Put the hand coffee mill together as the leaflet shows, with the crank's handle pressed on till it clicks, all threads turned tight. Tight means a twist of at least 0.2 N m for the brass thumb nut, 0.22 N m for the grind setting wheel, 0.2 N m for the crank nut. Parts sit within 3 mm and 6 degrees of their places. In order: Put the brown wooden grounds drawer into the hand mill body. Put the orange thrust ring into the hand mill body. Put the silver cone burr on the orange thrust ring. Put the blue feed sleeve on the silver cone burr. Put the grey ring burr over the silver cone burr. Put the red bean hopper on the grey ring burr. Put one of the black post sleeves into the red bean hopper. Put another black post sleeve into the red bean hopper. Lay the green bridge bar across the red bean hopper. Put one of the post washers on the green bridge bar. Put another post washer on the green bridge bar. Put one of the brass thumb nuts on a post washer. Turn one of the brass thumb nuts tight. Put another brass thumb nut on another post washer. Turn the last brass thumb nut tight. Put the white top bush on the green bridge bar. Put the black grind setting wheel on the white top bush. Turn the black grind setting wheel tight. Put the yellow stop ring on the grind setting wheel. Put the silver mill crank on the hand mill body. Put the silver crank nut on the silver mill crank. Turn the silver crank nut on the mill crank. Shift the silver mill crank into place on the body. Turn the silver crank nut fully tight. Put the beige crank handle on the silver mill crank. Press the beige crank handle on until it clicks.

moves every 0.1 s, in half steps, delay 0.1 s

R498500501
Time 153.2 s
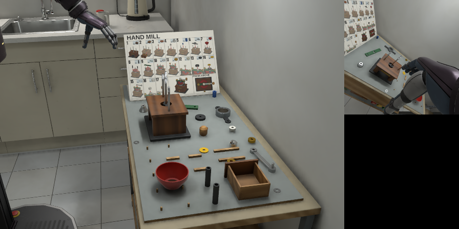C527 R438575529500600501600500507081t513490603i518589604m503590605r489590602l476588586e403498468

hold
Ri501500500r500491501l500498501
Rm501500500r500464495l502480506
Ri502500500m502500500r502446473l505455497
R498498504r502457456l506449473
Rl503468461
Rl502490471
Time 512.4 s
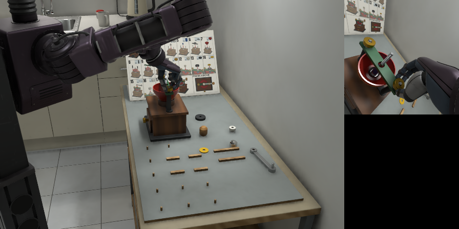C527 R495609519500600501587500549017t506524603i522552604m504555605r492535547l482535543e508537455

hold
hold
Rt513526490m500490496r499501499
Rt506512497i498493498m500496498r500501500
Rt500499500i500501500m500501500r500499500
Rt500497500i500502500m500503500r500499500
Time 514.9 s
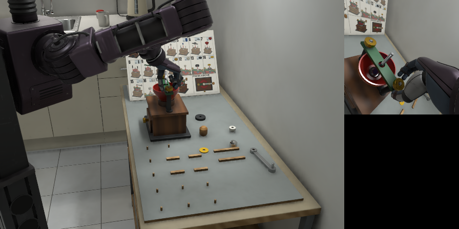C527 R495609519500600500587500549034t512516605i520563605m505563605r492534556l482533550e508537455

R549458507
R587490510
R617516514500498500500
R622522515e516550474
R623524516e518558480
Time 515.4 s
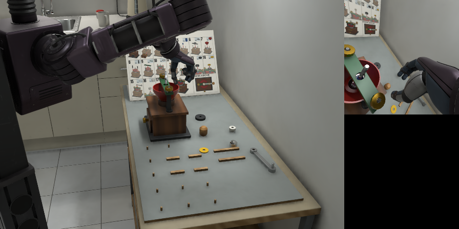C527 R512604521499600500587500550035t512515605i520563605m505564605r492534556l482533550e509536447

R622524515e515554494
R622528515
R617534514
R608552515
R594572513e510562535
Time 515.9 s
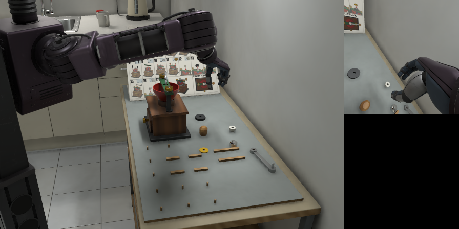C527 R539610525499600500587501550035t512515605i520563605m505564605r492534556l482533550e511545448

R567596509e508572536
R543612506e505574538
R519622503
R504618502
R496596501
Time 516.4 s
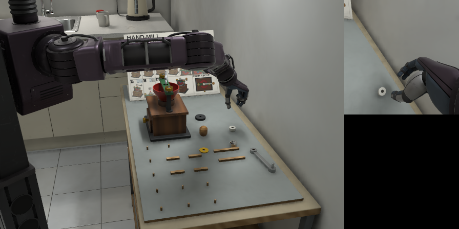C527 R555633527499600500587500550035t512515605i520563605m505564605r492534556l482533550e512560457

R494570502
R496536501
hold
hold
R497498500500498500500
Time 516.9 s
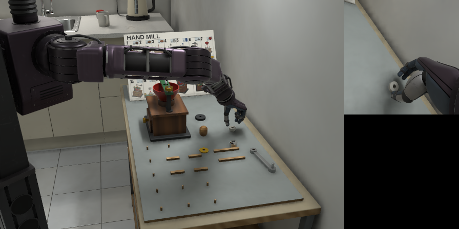C527 R555648527500600500587500550035t512515605i520563605m505564605r492534556l482533550e511570461

hold
hold
hold
R499508498
R500520497e497506509
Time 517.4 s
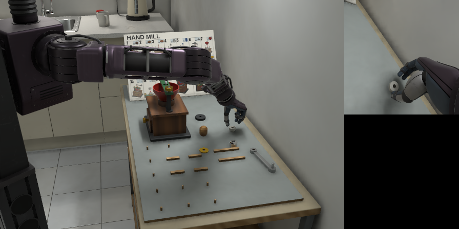C527 R555648527500600500586500551035t512515605i520563605m505564605r492534556l482533550e511570461

R499528498e496514512
R497526500
R496516501
hold
hold
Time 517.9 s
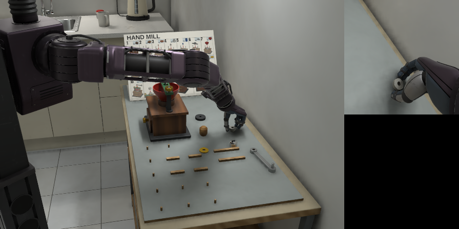C527 R555653526500600500586500551035t512515605i520563605m505564605r492534556l482533550e511573463

Rt501506500i500496500m500495500
hold
Ri500496500m500495500
Rt500505500i500496500m500495500
Rt500504500i500496500m500495500
Rt500504500i500496500m500495500
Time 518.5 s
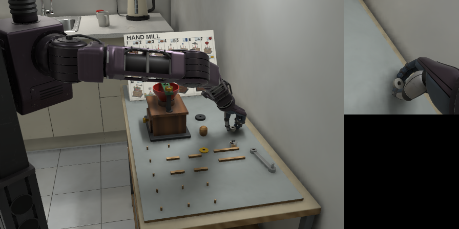C527 R555653526500600500586500551024t513522605i520558605m505558605r492534556l482533550e511573463

Rt500499500i500495500m500499500
Rt500505499i500499500m500498499
Rt501510497i499498499m500497498r500500498l500501498
Rt501513497i499498499m500496498l501500498
Rt501511497i499496499r500500497l501500498
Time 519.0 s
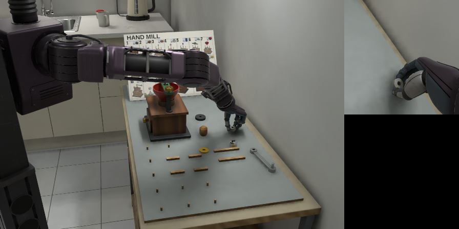C527 R555653526500600500586500551020t513523605i520556605m505555605r492534555l482533550e511573463

Ri499494498m500494498l501500498
Rr500500498
Rt500510497r500500498l500500498
hold
Rt500511497r500500498l500500498
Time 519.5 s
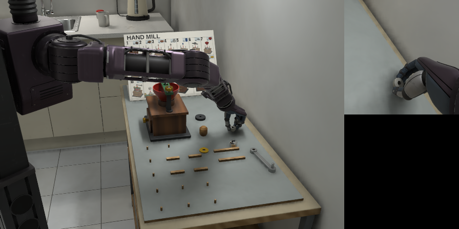C527 R555653526500600500586500551018t513524604i520555605m505555605r492534551l483533546e511573463

R497482500
R497456500r500500498l500501498
R487424502
R465404505500498500500
R440398508500496500500m500494498r500501499l500501499
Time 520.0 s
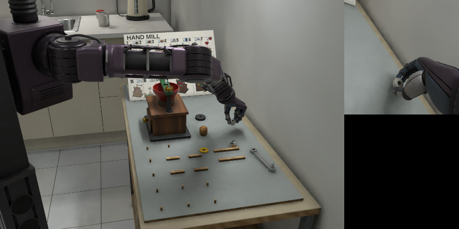C527 R554644527500600500586500551018t513524604i520555605m505555605r492534549l482534544e512568460

R419406510500494500500t500512497e503436469
R406414512498492501500
R400418514498492501500r499501499
R400420514498492501500
R399418512500492500500
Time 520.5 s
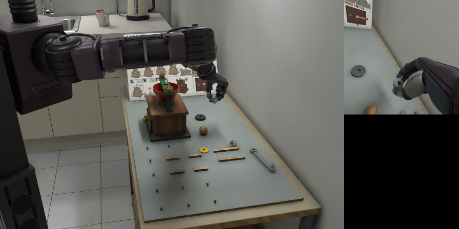C527 R534622529500600500583500555018t513524604i520555605m505555605r492535548l482535543e512554453

R399416512498492501500
R400418514498492501500e490448507
R399418516498492501500e487444516
R398418515498492501500e483440521
R400418514498492501500e477428526
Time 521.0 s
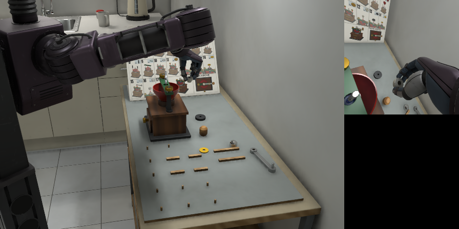C527 R511603532500600500580500561018t513524604i520555605m505555605r491535547l482535543e510543453

R403420514500492500500e466412528
R418444511500494500500e466422528
R442484508498496501500e480460524
R471514503e494492516
R490516502500498503500
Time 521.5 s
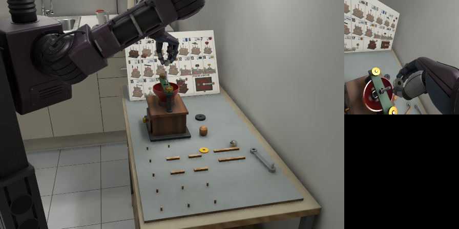C527 R492591534500600500576500564018t513524604i520555605m505555605r491535547l482535543e504527460

hold
hold
hold
R497502500
R497506500
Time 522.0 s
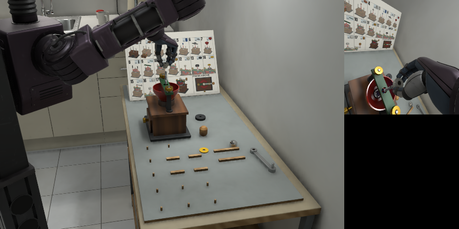C527 R492592534499600500576501565018t513524604i520555605m505555605r491535547l482535543e504528460

R497510500
R497512500500498500500
R497512500
R497510500
R497510500
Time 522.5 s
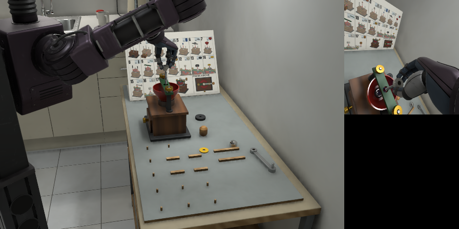C527 R492595534499600500575501566018t513524604i520555605m505555605r491535547l482535543e505529461

R498510501
R498512501
R498514501
R496512501
R496512501
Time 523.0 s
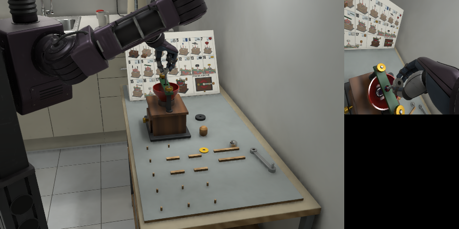C527 R492598534499600500576501566018t513524604i520555605m505555605r491535547l482535543e505531462

R496510501
R496512501
R496512501
R497512500
R497512500
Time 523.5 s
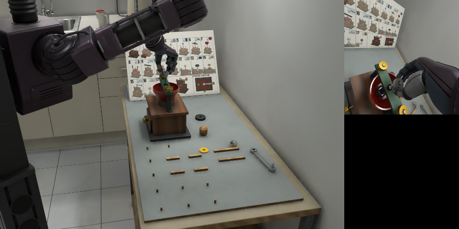C527 R492601534499600500576501566018t512524604i520555605m505555605r491535547l482535543e506532462

R497512500
R497512502
R497510502
R496512501
R497512500
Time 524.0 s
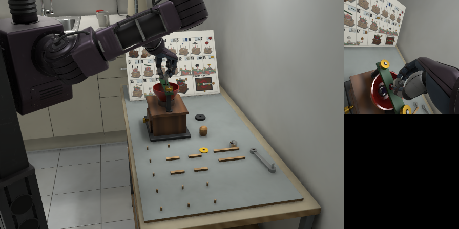C527 R492604534499600500576501566018t512524604i520555605m505555605r491535547l482535543e506534463

R497512500
R498510501
R496512501e501502504
R496512501
R496512501
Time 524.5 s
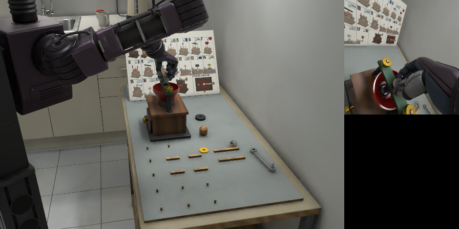C527 R492607534499600500576501566018t512524604i520555605m505555605r491535547l482535543e507536464

R497512500
R497498500
hold
hold
hold
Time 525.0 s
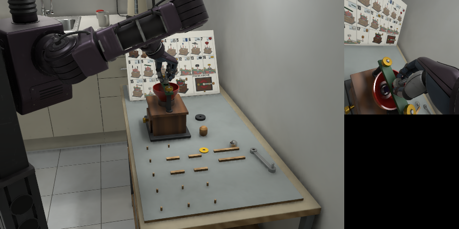C527 R492607534499600500575501566018t512524604i520555605m505555605r491535547l482535543e507536464

hold
hold
R497500502
R498500504
hold
R497500502
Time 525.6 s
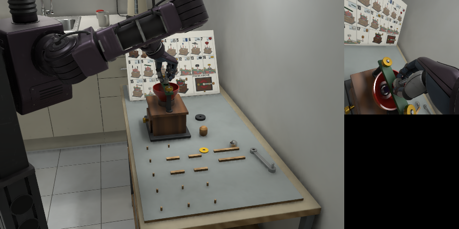C527 R492607534499600500576501566018t512524604i520555605m505555605r491535547l482535543e507536465

hold
R496502501
R494502499
R496502498
Rt503512497m500493498r500501499
R499502498
hold
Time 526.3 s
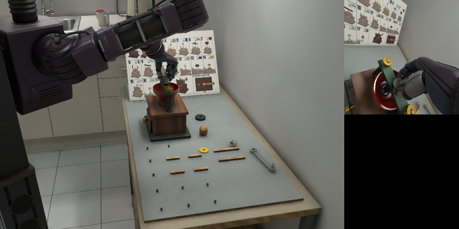C527 R492607534499600500576501566018t513525604i520555605m505555605r491536547l482535543e507536464

R500504500
R500504503
R498504504
Rt499512497m500494498
R496502501
